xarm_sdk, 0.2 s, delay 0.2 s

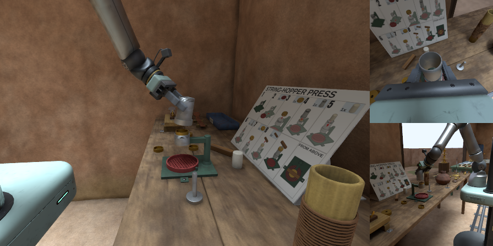R 430 305 972, 72 -25 -65, -32 -95 2, 50. Base. Camera 382 -229 1052, 9 96 -25, 100 -9 -1
arm.set_servo_cartesian([430.0, 304.7, 971.6, 178.3, -49.5, -17.3])
arm.set_gripper_position(387)
base.move(0.0, 0.0, 0.0)

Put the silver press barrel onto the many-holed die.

arm.set_servo_cartesian([417.7, 296.7, 961.1, 179.9, -58.0, -9.7])
arm.set_gripper_position(311)
